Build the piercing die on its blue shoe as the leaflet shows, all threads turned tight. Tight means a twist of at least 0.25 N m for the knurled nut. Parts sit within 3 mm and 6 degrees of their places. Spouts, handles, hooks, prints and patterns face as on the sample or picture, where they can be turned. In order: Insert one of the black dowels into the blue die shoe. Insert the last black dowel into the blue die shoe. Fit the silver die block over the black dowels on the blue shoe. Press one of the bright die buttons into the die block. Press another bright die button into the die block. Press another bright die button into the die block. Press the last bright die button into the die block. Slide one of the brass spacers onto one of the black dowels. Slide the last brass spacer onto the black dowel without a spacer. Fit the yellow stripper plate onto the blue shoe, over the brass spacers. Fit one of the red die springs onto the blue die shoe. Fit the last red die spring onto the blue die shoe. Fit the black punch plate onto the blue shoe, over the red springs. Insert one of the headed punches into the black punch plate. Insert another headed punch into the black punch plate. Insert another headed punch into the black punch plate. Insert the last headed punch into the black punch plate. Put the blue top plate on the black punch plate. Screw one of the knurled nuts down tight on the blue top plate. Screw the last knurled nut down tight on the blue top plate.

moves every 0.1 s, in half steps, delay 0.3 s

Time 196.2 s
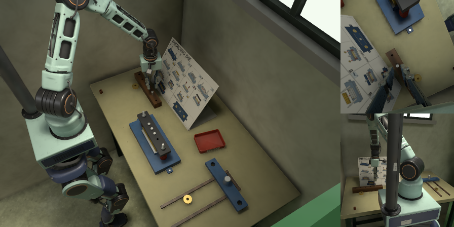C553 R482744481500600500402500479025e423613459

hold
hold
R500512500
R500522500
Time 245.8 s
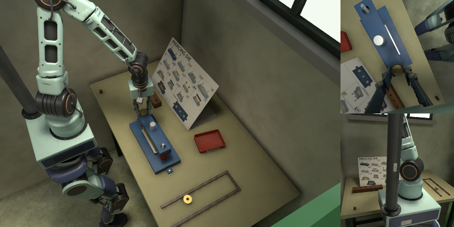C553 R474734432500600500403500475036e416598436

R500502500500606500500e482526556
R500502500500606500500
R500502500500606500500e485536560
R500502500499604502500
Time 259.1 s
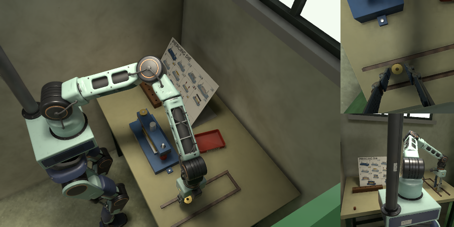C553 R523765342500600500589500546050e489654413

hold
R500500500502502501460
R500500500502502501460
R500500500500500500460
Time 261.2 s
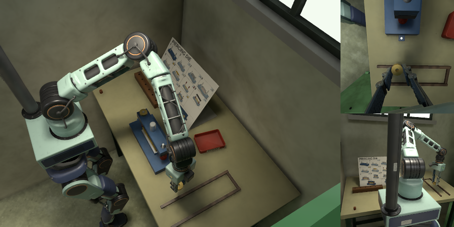C553 R511745352500600500568500574034e476632423

R473464545500464500500e455462532
R475464546502464501500
R479464547500464503500
R483466549500464503500
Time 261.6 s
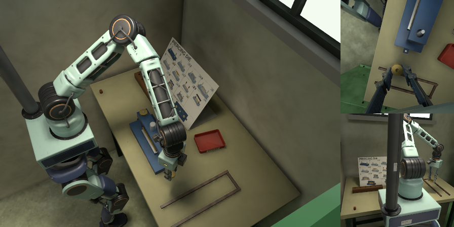C553 R504736361500600500544500590034e466622430

R486466551500464500500
R488466552500464500500
R491468555502464501500e447474519
R494474554502464501500
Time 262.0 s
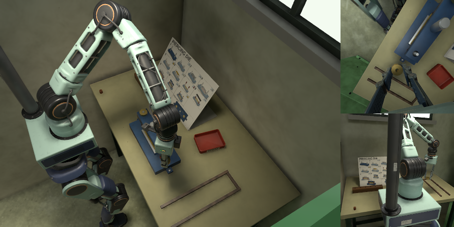C553 R499729372500600500518500598034e454613435

R498484548500468500500
R499494536500476500500
R500506524502484501500
R501516516502490501500
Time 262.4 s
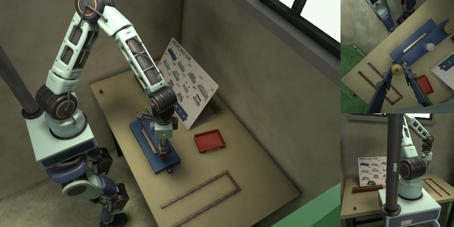C553 R497722384500600500490500599034e443608438

R500516507
R499512502
R500508500
hold
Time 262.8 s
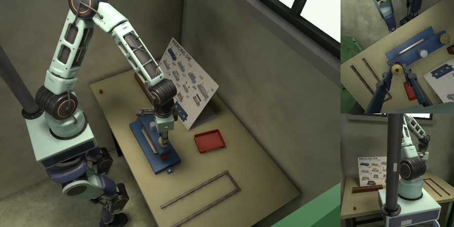C553 R497724389499600500479500598034e442608438

hold
R500500500
hold
hold
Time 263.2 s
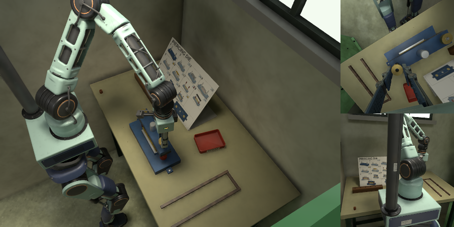C553 R497726389499600500479500598034e443608438

R500506500
R500512500
R500514500
R500512500
R500510500
R500510500
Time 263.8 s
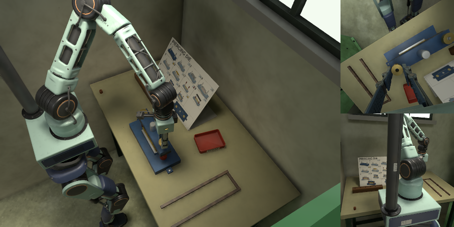C553 R497728389499600500479500598034e444609438

R500510500
R500508500
R500504500e504506508
Re501504508
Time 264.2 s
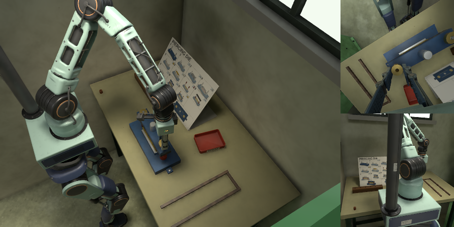C553 R497731389499600500479500598034e446610438

hold
hold
R500504500
R500510500
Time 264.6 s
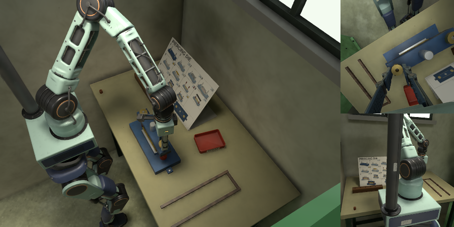C553 R497731389499600500479500598034e446610439

R500510500
R500506500
R500504500500500500500
hold
hold
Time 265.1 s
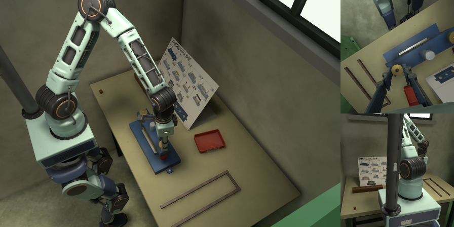C553 R497733389500600500479500598034e447611439

R498504499500546500500
R498502499500592500500e510530539
R498502499500606500500
R498502499500608500500e514540546
R500502500500608500500
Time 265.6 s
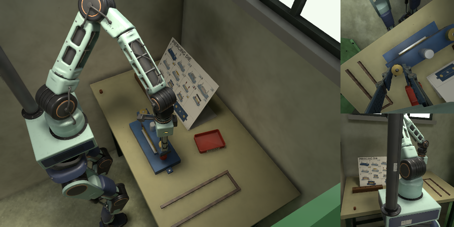C553 R497733389500600500503500600034e448614443

R499502502500606500500e513542541
R499502502500606500500
R499502502500606500500e512544535
R499502502500606500500
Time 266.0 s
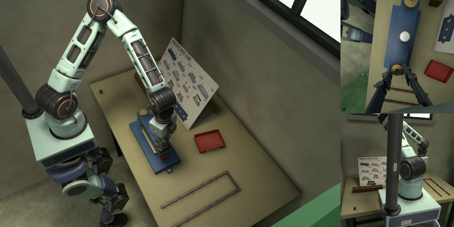C553 R497733389500600500575500567034e451623452

R499502502500606500500
R499502502500604500500e510544527
R499502502500606500500
R499502502499606502500e509544521
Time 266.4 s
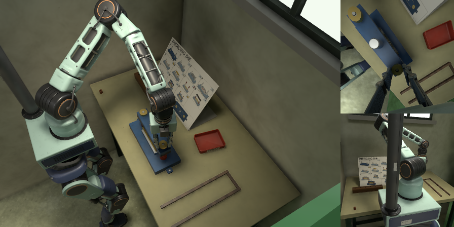C553 R497733389500600500600500491034e454631458

R499502502499606502500
R499502502500606500500e510542517
R500502500500604500500
R500502500500606500500e510538514
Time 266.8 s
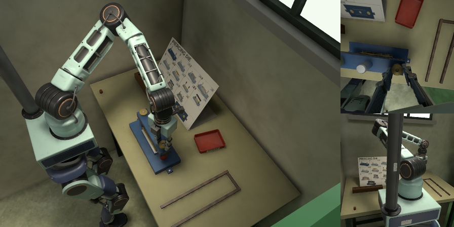C553 R497733389501600500562500421034e455641463

R500502500500606500500
R500502500500608500500e508536510
R500502500500598500500
R500502500500562500500
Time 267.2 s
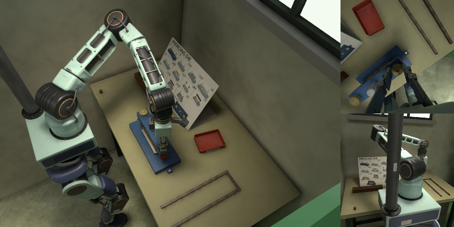C553 R497733389501600500486500401034e457649466

R500502500500522500500
hold
hold
R500502500500500500513
